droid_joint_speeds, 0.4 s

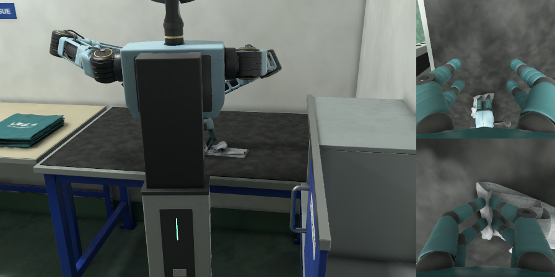R joints 80 25 -117 101 -107 62 -17, 387 -68 828, 0 0 -100, 16 -99 0, 2, tips 19 -7 131, 19 12 131, -19 16 130, -19 -4 131. L joints 108 52 -117 124 -88 73 69, 388 176 995, 0 -1 -100, 100 0 0, 69, tips 19 43 131, 19 -43 131, -19 -43 131, -19 43 131. Torso joints 768. Base. Camera -1339 -157 1562, 93 4 -38, 3 -100 -2

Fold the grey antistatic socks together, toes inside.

[0.21, 0.34, 0.08, 0.40, 0.09, 0.14, 0.21, 1.00, 0.000, 0.000, 0.000, 0.000, 0.000, 0.000, 0.000, 0.000, 0.000, 0.000, 0.000, 0.000, 0.00, 0.00, 0.00, 0.00, 0.00, 0.00, 0.00, 0.38, 0.000, 0.000, 0.000, 0.000, 0.000, 0.000, 0.000, 0.000, 0.000, 0.000, 0.000, 0.000, 0.000, 0.000, 0.000, 0.000]
